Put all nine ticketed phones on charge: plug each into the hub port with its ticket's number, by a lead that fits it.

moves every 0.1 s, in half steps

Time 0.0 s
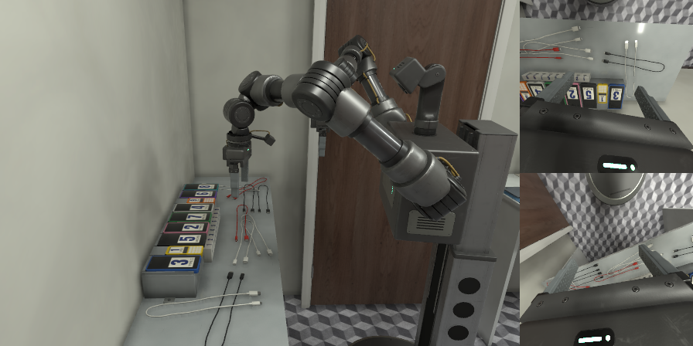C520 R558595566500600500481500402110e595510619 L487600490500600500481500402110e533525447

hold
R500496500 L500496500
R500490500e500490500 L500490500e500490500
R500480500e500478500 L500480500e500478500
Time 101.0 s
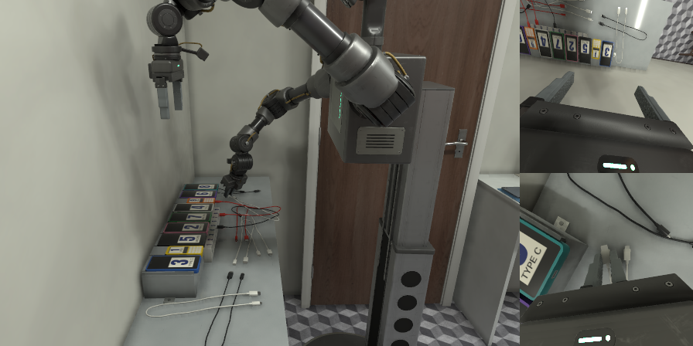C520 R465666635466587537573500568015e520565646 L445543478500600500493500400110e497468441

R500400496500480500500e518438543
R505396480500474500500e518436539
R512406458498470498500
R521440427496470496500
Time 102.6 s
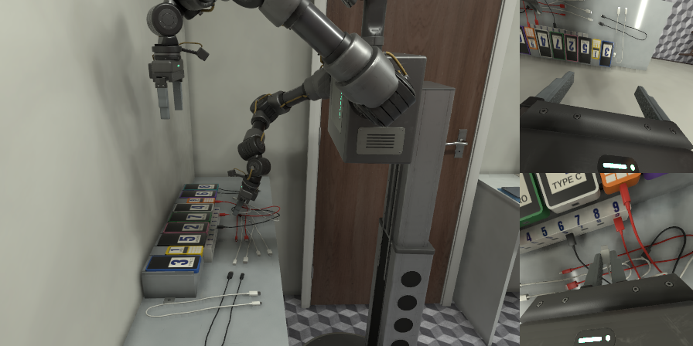C520 R475663575455589503505500600015e508568631 L445543478500600500493500400110e497468441

R450542508499486514500
R456524508500492510500
R466508504
R480500501
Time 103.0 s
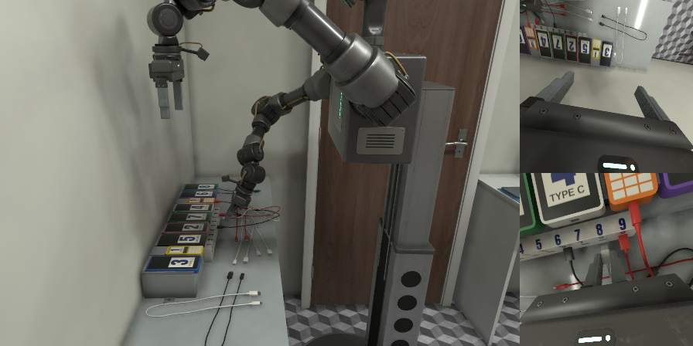C520 R467667576450587500500500600015e509570631 L445543478500600500493500400110e497468441

hold
hold
hold
hold
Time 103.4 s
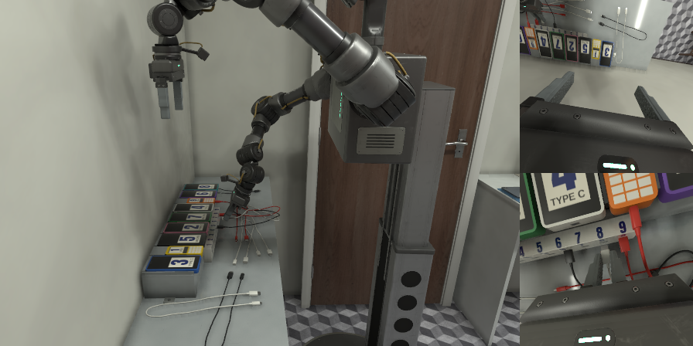C520 R467667576450587500500500600015e509570631 L446543478500600500493500400110e497468441

R498500502
R494498502
R492498502
R490500502
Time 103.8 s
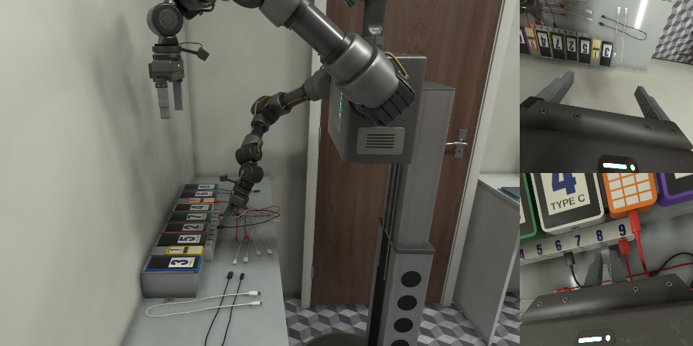C520 R466667576450587500500500600015e509569631 L445543478500600500493500400110e497468441

R488500501
R486500499
R482500501
R480500501
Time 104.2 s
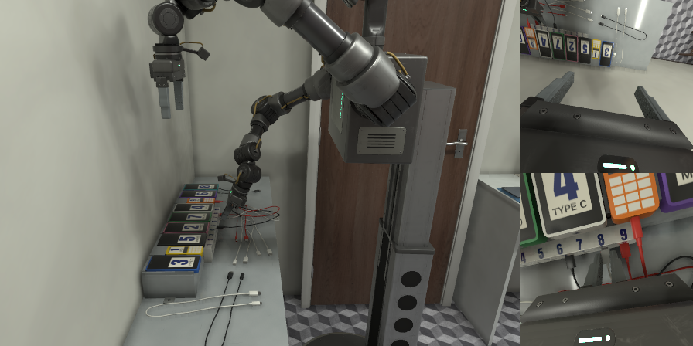C520 R464667576451587500499500600015e508569630 L446543478500600500493500400110e497468441

R476500503
R472500503
R474500503
R478500503
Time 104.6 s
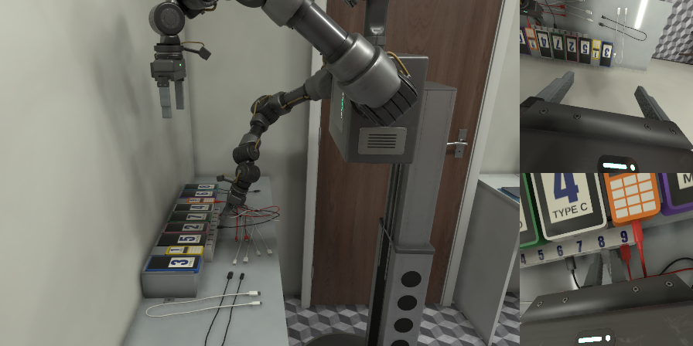C520 R464667576452588499499500600015e508569630 L447542478500600500493500400110e497468441

R488500503
R498500502
R500500502
hold
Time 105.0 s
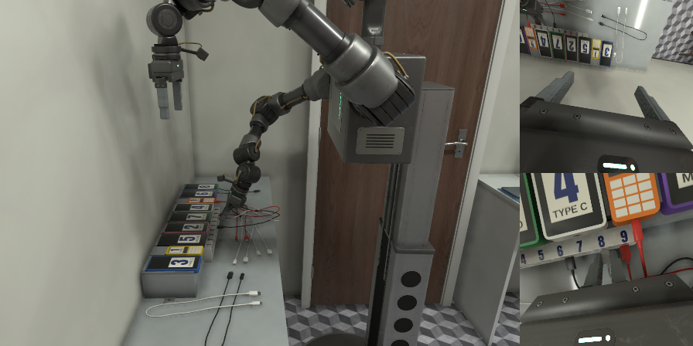C520 R464667576450587500500500600015e508569631 L445543478500600500493500400110e497468441

hold
R490500502
R480500501
R472500501
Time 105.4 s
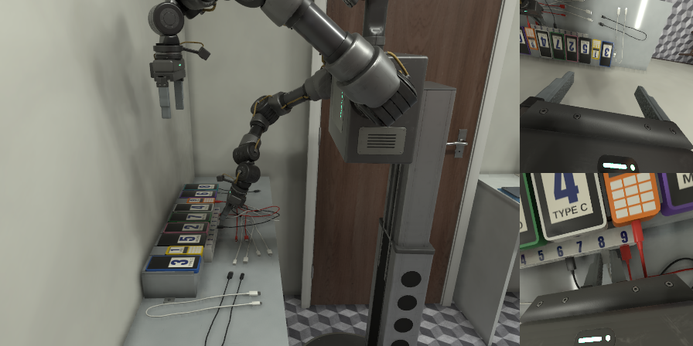C520 R463667576451587500499500600015e508569630 L446543478500600500493500400110e497468441

R466500502
R466500502
R468500503
R476500503
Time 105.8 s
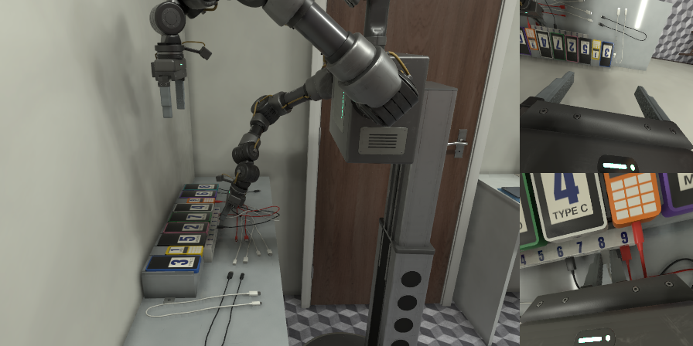C520 R463667576452588499499500600015e508569630 L447542478500600500493500400110e497468441

R484500503
R494500504
R500500502
R502500502
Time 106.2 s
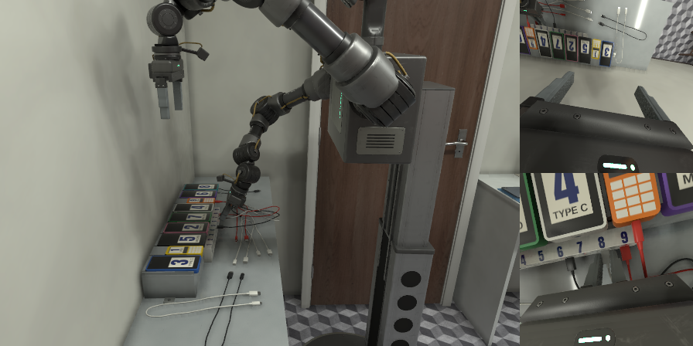C520 R463667576450587500499500600015e508569630 L445543478500600500493500400110e497468441

hold
hold
R502498502500500500510
R502498502500500500507
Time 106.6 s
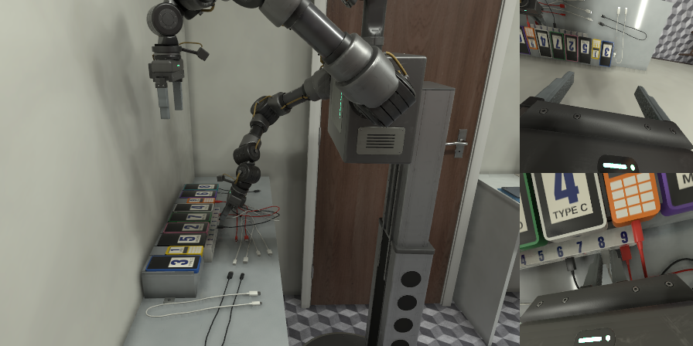C520 R463667576450587500499500600023e508569631 L445543478500600500493500400110e497468441

hold
hold
R506486498500496500500e496488504
R516464497500490498500e495472516
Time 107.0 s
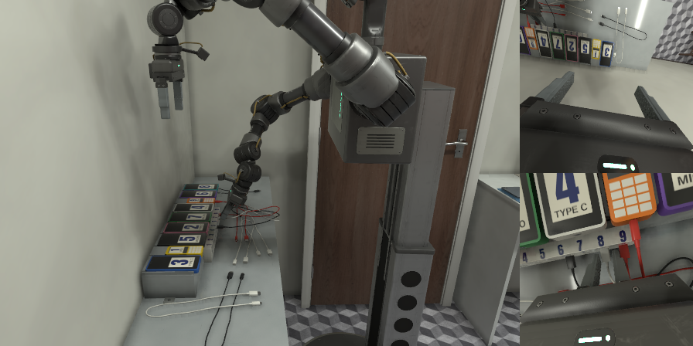C520 R464665576450587499498500600022e508568631 L446543478500600500493500400110e497468441

R526446497500478494500
R532440495502460490500
R534442496505446488500
R534444496505442486500
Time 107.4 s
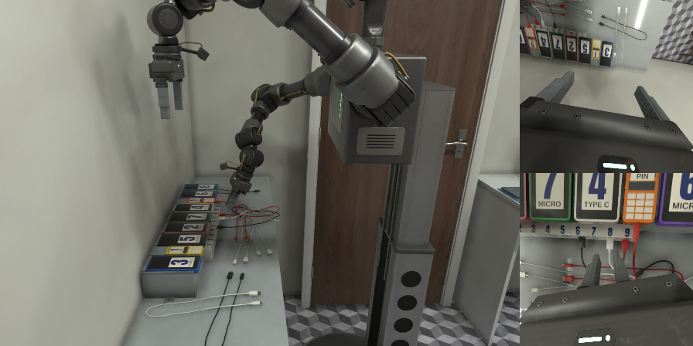C520 R471653575459590487468499595022e509558638 L446543478500600500493500400110e497468441

R532450501505440486500
R526458509507440486500
R519470523509440486500e503450518
R512482539509442488500e505452518
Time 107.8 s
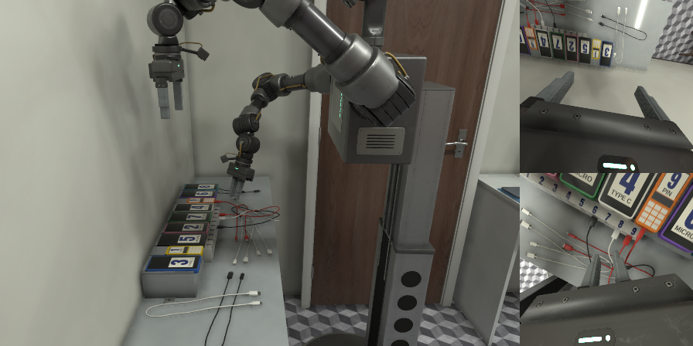C520 R476645578475594477431500572022e510547644 L446543478500600500493500400110e497468441

R508494554510442490500
R503500560512440491500
R501500562512442493500
R501502562512442495500
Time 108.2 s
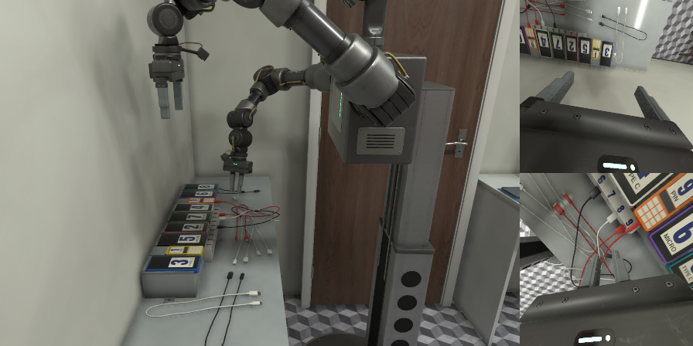C520 R477645591491597478407500537022e511539646 L446543478500600500493500400110e497468441

R501508558514442497500e500494500
R500516550514440497500e492502492
R500530536514442499500
R501544522516442501500e477524471
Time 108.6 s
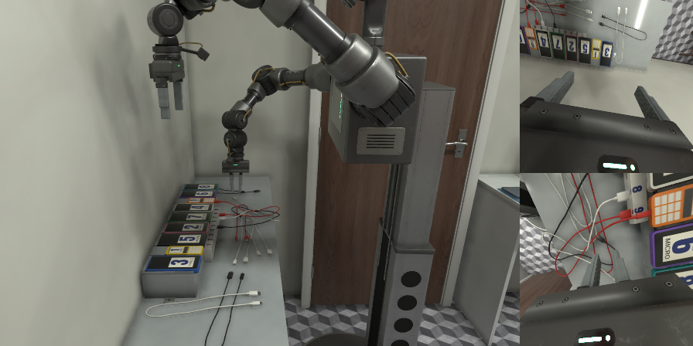C520 R477649601500599486400500495022e510539645 L446543478500600500493500400110e497469441

R501552512516442503500e477538467
R502556506514444503500
R500552502512450505500
R500544502510458504500
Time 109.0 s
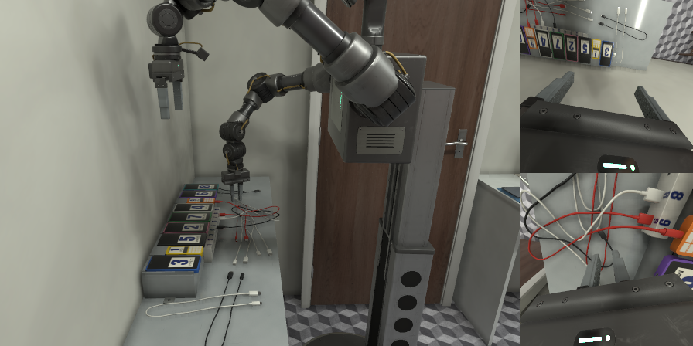C520 R477661602502600496410500457022e505546638 L445543478500600500493500400110e497468441

R500536502508466504500
R500526502506476504500
R500516500504484502500
R500508500
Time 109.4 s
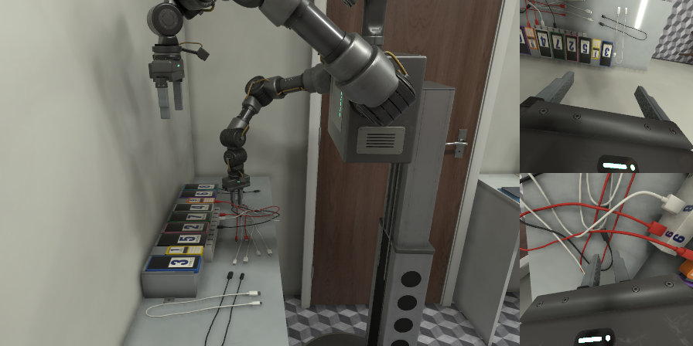C520 R477666602500600500418500443022e503549634 L446543478500600500493500400110e497468441

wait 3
R500498500
hold
R500498500
R500498500
hold
hold
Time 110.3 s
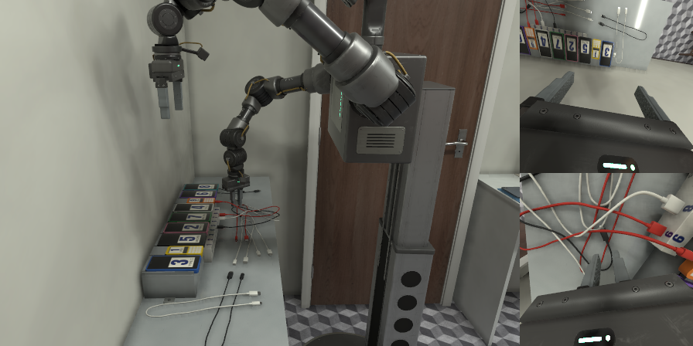C520 R477665602500600500418500443022e503549634 L445543478500600500493500400110e497468441

R509512484500490500494
R515526471500482500500
R517532469500480500500
R513528475500484500500
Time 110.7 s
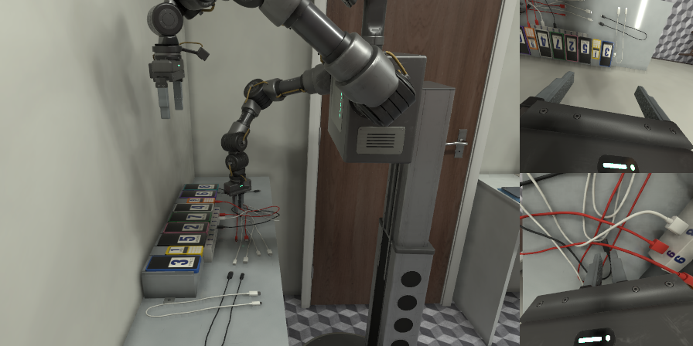C520 R479670598500600500424500435016e501553631 L446543478500600500493500400110e497468441

R509524484
R504520496500496500500
R502512500
R500504500
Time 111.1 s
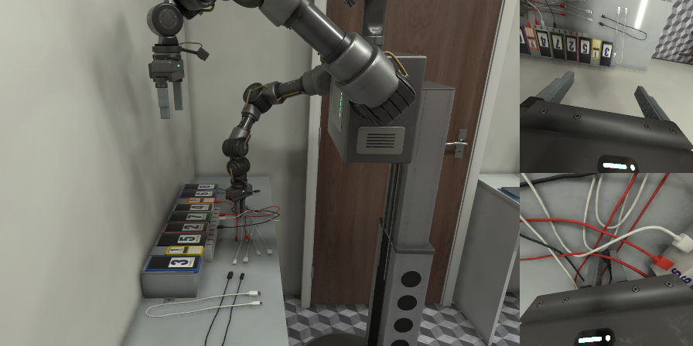C520 R481674596500600500427500432016e501556628 L446543478500600500493500400110e497468441

hold
hold
hold
hold
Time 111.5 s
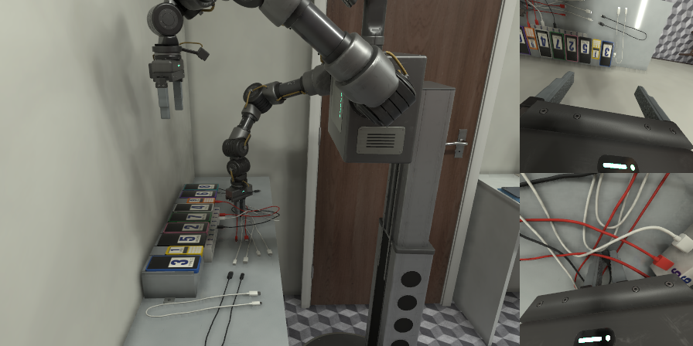C520 R480674596500600500427500432016e501556628 L446543478500600500493500400110e497468441

R500500500500500500484
hold
hold
hold
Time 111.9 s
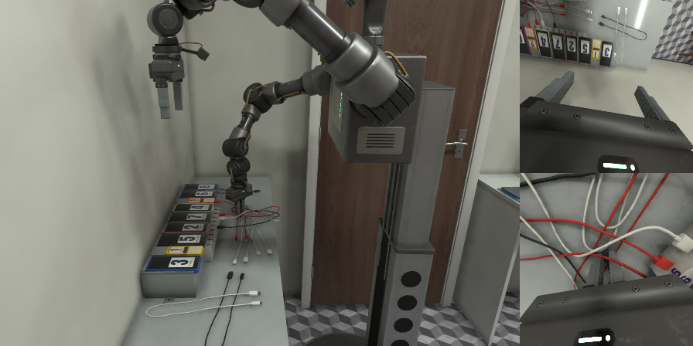C520 R480674596500600500427500432011e501556628 L446543478500600500493500400110e497468441

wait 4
R500502500
hold
hold
R489486512500502500500
R481468521500508500500
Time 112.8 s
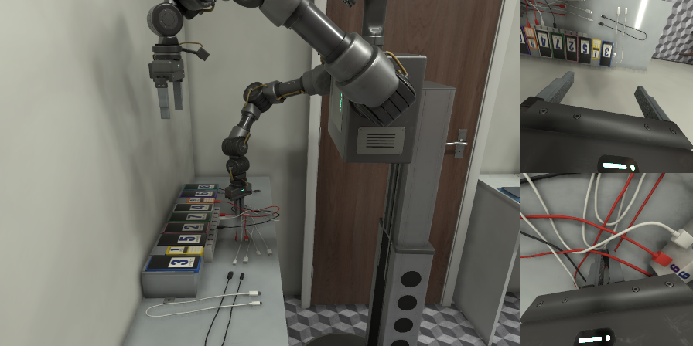C520 R479672597500600500426500433011e501555629 L445543478500600500493500400110e497468441

R485456515500528500500
R496454506500548500500
R500456500500558500500
R502458500500560500500
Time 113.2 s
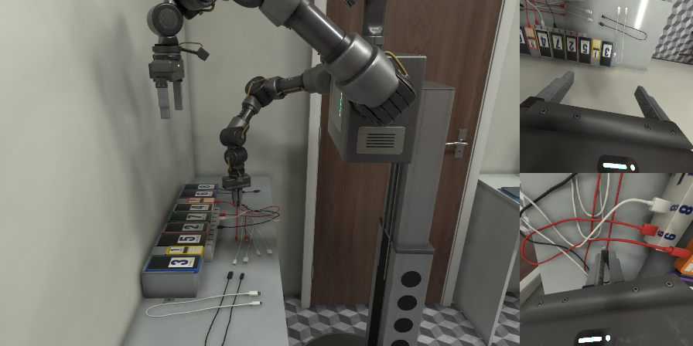C520 R478663599500600500408500462011e503550634 L446543478500600500493500400110e497468441

R500460500500560500500
R498462500500560500500
R500464500500560500500
R500462500500560500500e504484510
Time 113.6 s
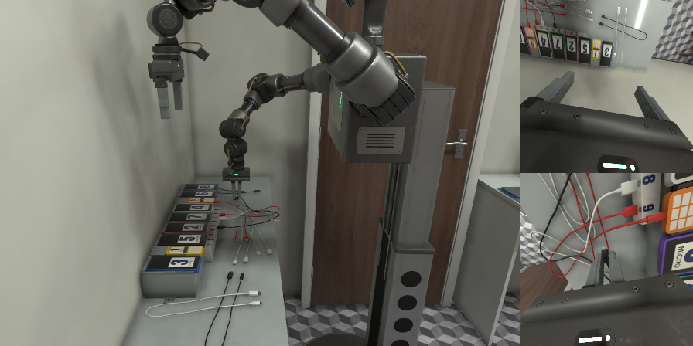C520 R478654599500600500400500505011e505547638 L445543478500600500493500400110e497468441

R500462500500560500500e504482510
R500462500500562500500e504480510
R504466502500560498500e507486512
R504470506500560500500e509488514
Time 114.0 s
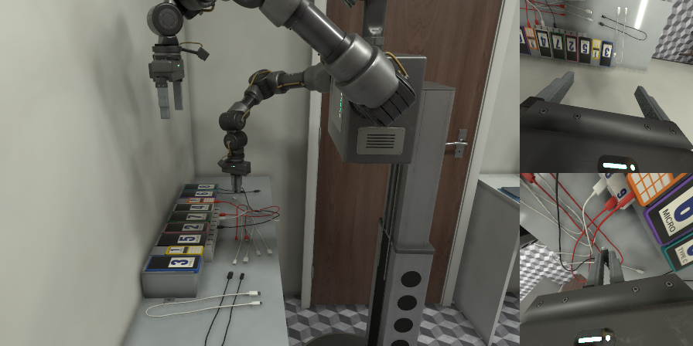C520 R478647599500600500412500547011e506543640 L446543478500600500493500400110e497468441

R503486512500560500500e511502513
R499502518500560500500e512512511
R493516518500560500500e508518504
R483524515500562500500e502520498
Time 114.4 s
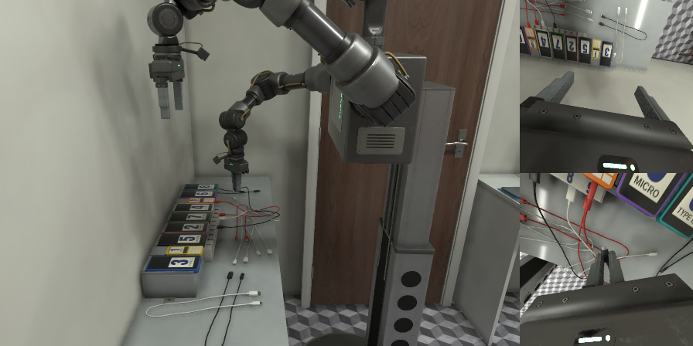C520 R477648602500600500441500581011e508544643 L446543478500600500493500400110e497468441

R475526511500560500500
R472522507500558500500
R472520503500556500500
R470516503500552500500
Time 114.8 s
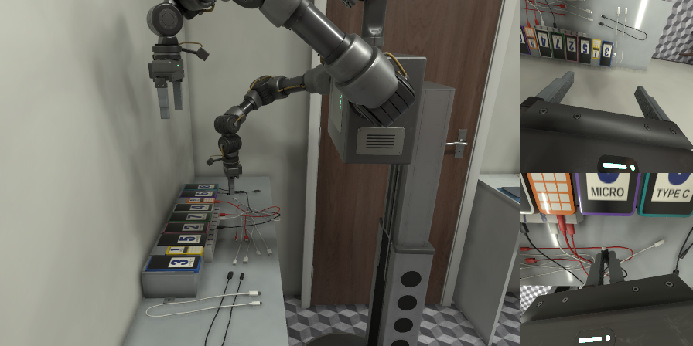C520 R471653604500600500480500598011e507549640 L445543478500600500493500400110e497468441

R466512500500542500500
R462508498500532502500
R464504498502518502500
R470502499
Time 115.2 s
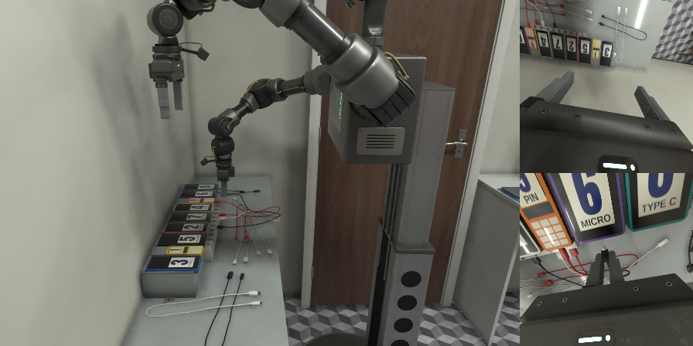C520 R464654604500600500500500600011e505552636 L445543478500600500493500400110e497468441

R482500501500500500500
hold
hold
hold
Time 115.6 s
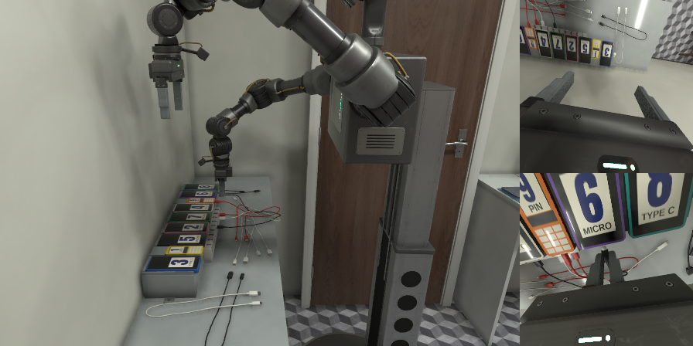C520 R462654604500600500499500600011e504552634 L446543478500600500493500400110e497468441

R496498500
R490498500
R492498498
hold
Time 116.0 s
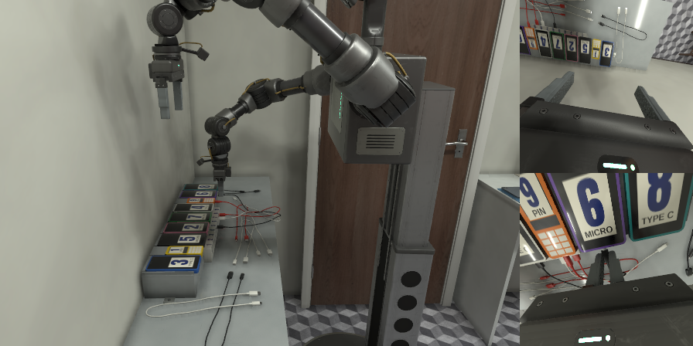C520 R461654604500600500499500600011e503552633 L445543478500600500493500400110e497468441

hold
hold
hold
hold
R498500500
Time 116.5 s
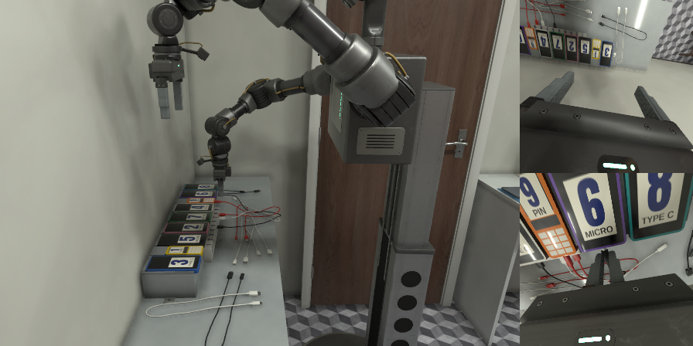C520 R461654604500600500499500600011e503552634 L445543478500600500493500400110e497468441

R496500500
R492500502
R492500502
hold
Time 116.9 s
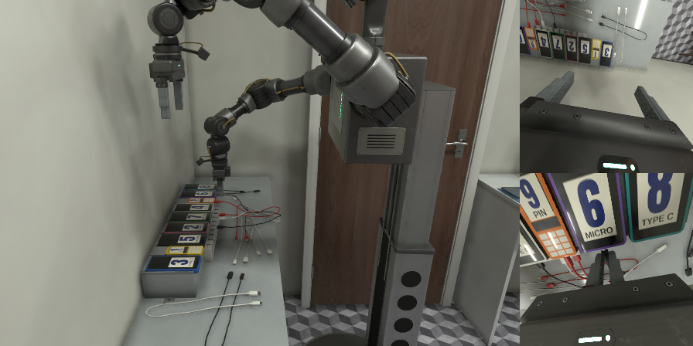C520 R460654604501600500499500600011e502552633 L446543478500600500493500400110e497468441

R494500500
hold
R492500502
hold
R492502498
R492500500
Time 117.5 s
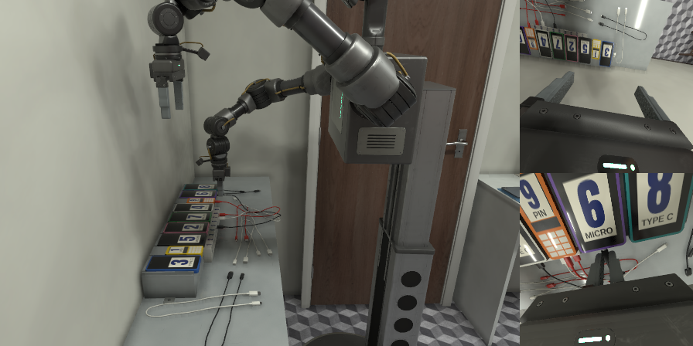C520 R460654604501600500499500600011e502552632 L446543478500600500493500400110e497468441

R492498500
R492498502498500502500
hold
R492498500
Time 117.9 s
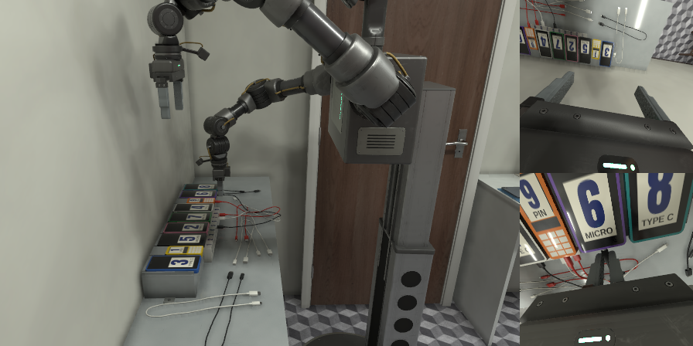C520 R460654604501600499499501600011e502552633 L446543478500600500493500400110e497469441

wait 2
R492496500
R490496502
R492498502
R492500502
R492498500
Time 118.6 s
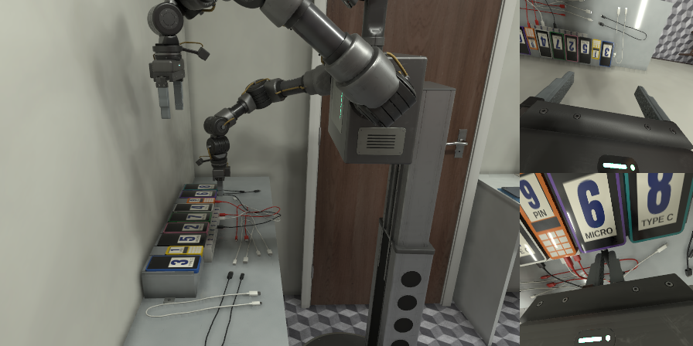C520 R460654604501600499499501600011e502552633 L446543478500600500493500400110e497468441

R490498500498502502500
hold
R492498500
R492498500498500504500
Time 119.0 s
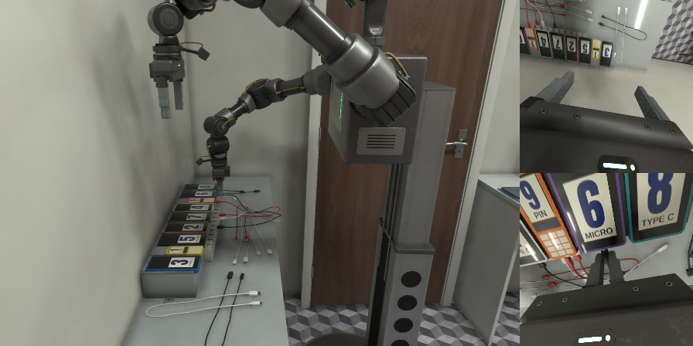C520 R460654604501600498500502600011e502552633 L446543478500600500493500400110e497468441

R492500500
R490502500
R490502498
R492502496
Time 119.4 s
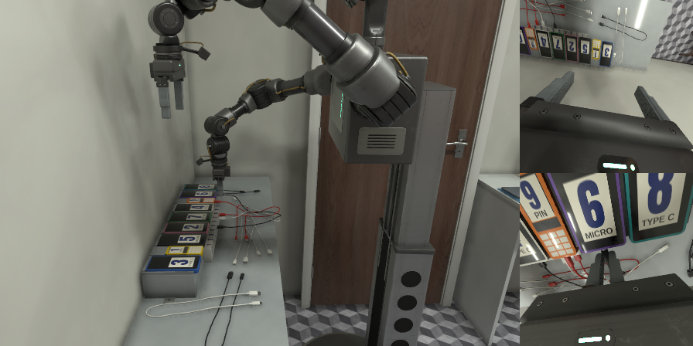C520 R460654604501600497500503600011e503552633 L446543478500600500493500400110e497468441

hold
R490504494
R490504492
R492502490
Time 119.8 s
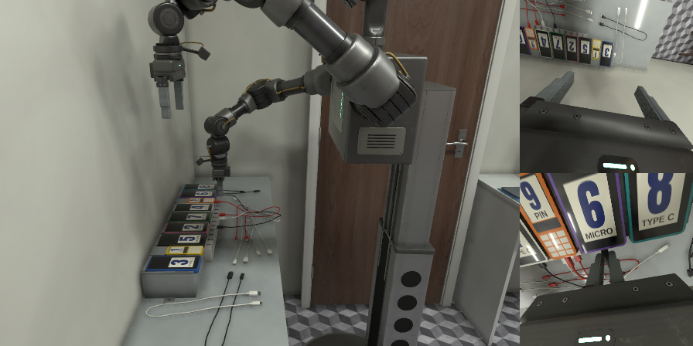C520 R460654604500600498500502600011e503552633 L446543478500600500493500400110e497469441

R492500496
R492500500500500502500
R492500500502500502500
R492500500504500502500
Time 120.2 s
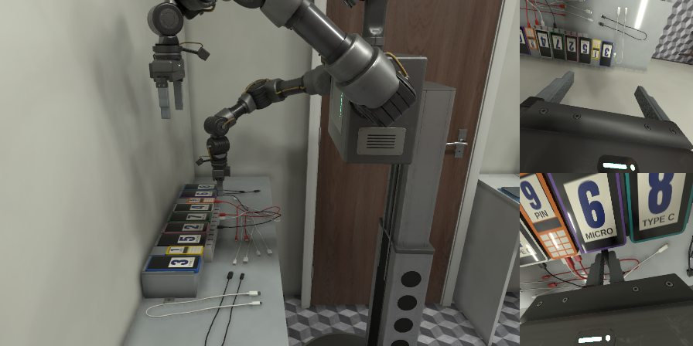C520 R460654604501600499500501600011e503552633 L446543478500600500493500400110e497469441

hold
R492498498
R490496496
hold
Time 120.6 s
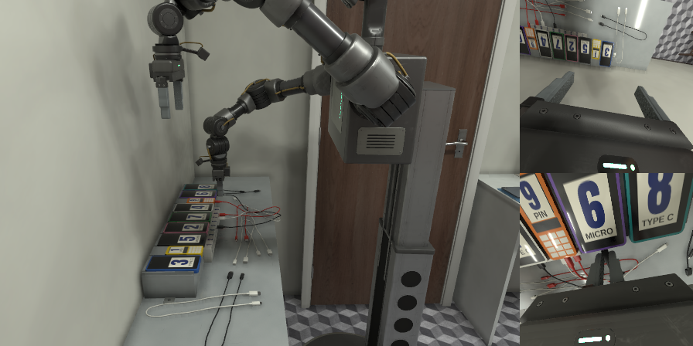C520 R460654604501600500500500600011e502552632 L446543478500600500493500400110e497469441

R492496498
R492494498
R490492498
R490496500
